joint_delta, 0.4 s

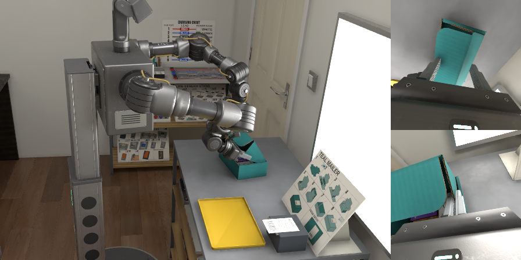R joints 76 10 -119 99 -58 -79 0, 592 -95 909, 87 -2 -49, -5 -100 -3, 2. L joints 97 -2 -114 69 -68 10 74, 599 32 984, 9 0 -100, 100 2 9, 70. Torso joints 820. Base. Camera -245 -1581 1821, 33 84 -43, 94 -34 5

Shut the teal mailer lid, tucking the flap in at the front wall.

R501499499502501499501498 L473483480434518509457479 B500500500
